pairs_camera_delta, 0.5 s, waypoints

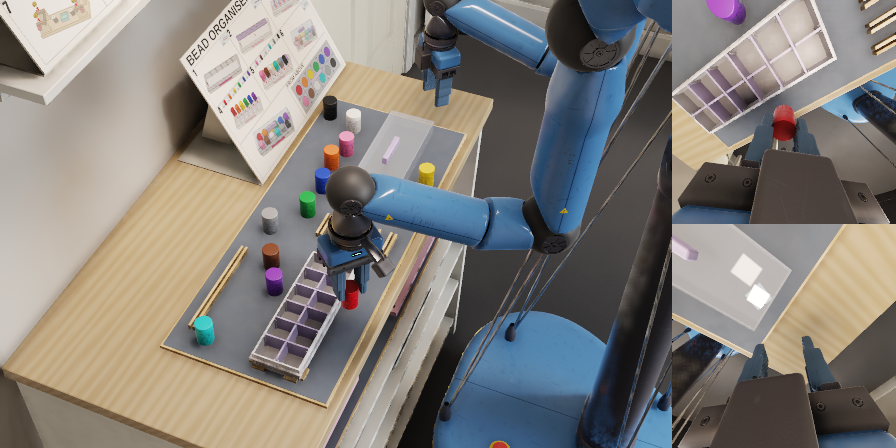R 204 -270 1998, 1 69 72, -37 -67 64, 46. L 23 104 1617, 0 69 73, 91 -30 28, 29. Base. Camera 1344, -1 -69 -72

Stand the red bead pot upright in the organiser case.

R: position x=-1 y=+0 z=+0 | L: position x=-95 y=+34 z=-45 rotation rx=+0.4 ry=+25.2 rz=+26.6 grip=-29 | base forward=+0 left=+0 turn_left=+0.0
